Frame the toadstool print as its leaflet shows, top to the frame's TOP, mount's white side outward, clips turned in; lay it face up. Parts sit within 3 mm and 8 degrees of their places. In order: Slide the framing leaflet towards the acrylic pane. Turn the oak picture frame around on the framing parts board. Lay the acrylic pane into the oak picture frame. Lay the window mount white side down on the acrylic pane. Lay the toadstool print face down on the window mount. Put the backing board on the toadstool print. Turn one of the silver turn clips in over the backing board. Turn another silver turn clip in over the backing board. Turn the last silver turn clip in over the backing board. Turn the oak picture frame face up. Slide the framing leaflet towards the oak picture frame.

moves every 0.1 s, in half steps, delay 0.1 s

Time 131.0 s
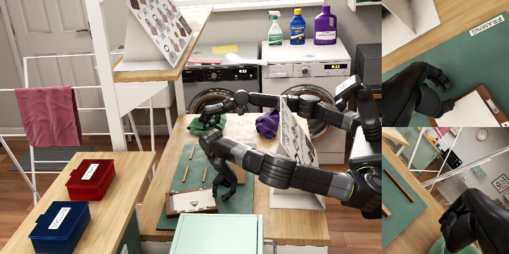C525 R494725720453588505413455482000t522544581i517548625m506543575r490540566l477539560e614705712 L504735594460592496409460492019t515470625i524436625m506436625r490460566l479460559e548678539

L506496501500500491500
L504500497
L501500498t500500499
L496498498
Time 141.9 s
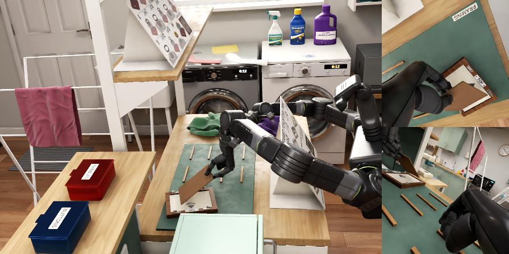C525 R522725670462581455421447471000t522544581i517547624m506543575r490540566l477539560e631715724 L497711592419559499442419493000t515461624i524448625m507448625r490457555l478458550e557666528

L512528499509498509500
L509526500505500507500
L506522501502500505500
L506516497502500505500
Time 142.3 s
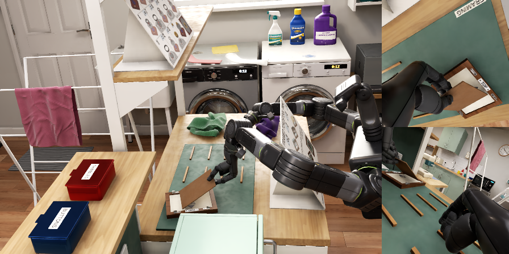C525 R522725670462581455421447471000t522544581i517547624m506543575r490540566l477539560e631715724 L498717592415553501447416489000t515461624i524448625m507448625r490457555l478458550e557668523

L506508494500500504500
L507508495494504506500e493512496
L507512499491506509500t501487496i498506498m499506497e489514503
L508516502492504511500t500496499i499502499m500502499e494508503
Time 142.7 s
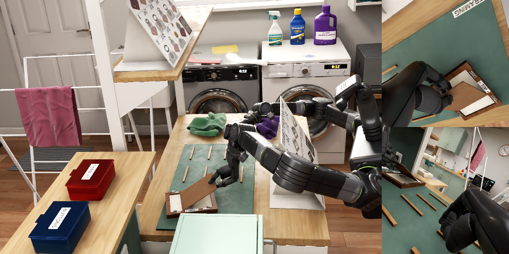C525 R522725670462581455421447471000t522544581i517547624m506543575r490540566l477539560e631715724 L499720591413550501450414491000t515461624i524448625m507448625r490457555l478458550e557670522

L510514503495500513500t500501500i500499500m500499500e496504503
L511512501497500514500t500501500i500499500e500500500
L510514498t500499500i500501500
L504512497498500483500t500500499i500500499
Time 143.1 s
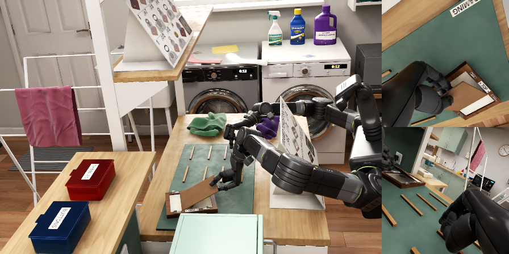C525 R522726670462581455421447471000t522544581i517547624m506543575r490540566l477539560e631715724 L500723592409542500458409495002t515463624i524447626m507447626r490457555l478458550e556671522

L494508499498502458500t500503500i500497500m500496500
L492514502496504448500t500509499i501486500m500488499r500502504l500501503
L496526503495504450500t500510500i500488500m500489500r500501503
L499528502497502460500t500505500i500493500m500494500r500502507l501502506
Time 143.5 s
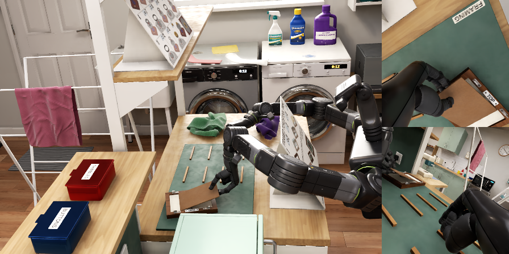C525 R522725670462581455421447471000t522544581i517547624m506543575r490540566l477539560e631715724 L500727592425566500434425498013t515468624i524440626m507439625r490458557l478459552e554673525

L497526501499502468500t500500501r500501504l501501503
L498524499500500479500i500502500
L504520500499498486500t500499500i500501500r500500502l500500502
L530506507499490488500
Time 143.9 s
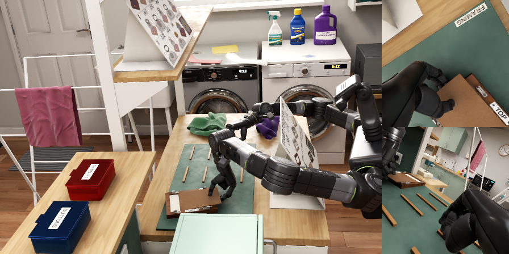C525 R522725670462581455421447471000t522544581i517547624m506543575r490540566l477539560e631715724 L500734592441581500419441499019t515470625i524436626m507436625r490459562l479460556e549678532

L555496516500484487500r500500502
L554492513501488485500r500500502l500500502
L537496506502494483500r500500502
L520500501501498480500
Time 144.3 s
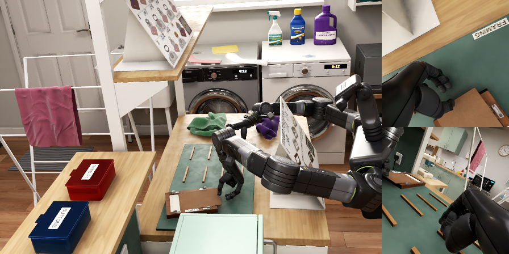C525 R522725670462581455421447471000t522544581i517547624m506543575r490540566l477539560e631715724 L510734594450587496414450492019t515470624i524436626m507436625r490459565l478461559e549678532

L512502499503500481500
L507500499501500489500
L504498500
hold
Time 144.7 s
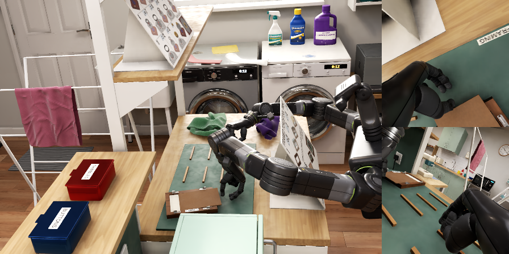C525 R522726670462581455421447471000t522544581i517547624m506543575r490540566l477539560e631715724 L511735595458590496410457492019t515470624i524436626m507436625r490459566l478460559e549679533

hold
hold
L496500498
L492502498
L483500498
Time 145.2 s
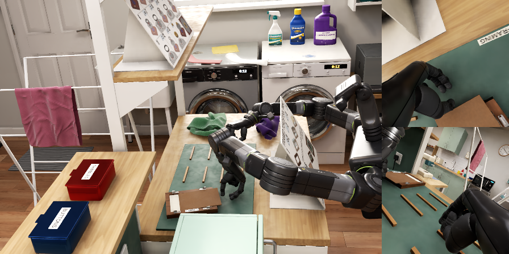C525 R522725670462581455421447471000t522544581i517547624m506543575r490540566l477539560e631715724 L511735595457590496410457492019t515470624i524436626m507436625r490459566l478460559e548680533

L477498497
L475498496
L477498497
L486498497500500500500
